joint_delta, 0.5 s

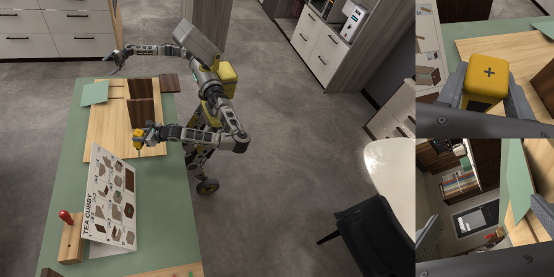R joints 33 60 -24 63 -40 50 12, 589 -427 981, 78 60 -18, -19 -5 -98, 110. L joints 23 96 -16 114 -62 35 -23, 482 323 1113, 72 -51 -47, -58 -82 0, 42. Torso joints 403. Base. Camera 486 1096 2019, -27 -58 -77, -95 30 11

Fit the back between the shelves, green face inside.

R584417468344489600472500 L502503497501504498498490 B500500500
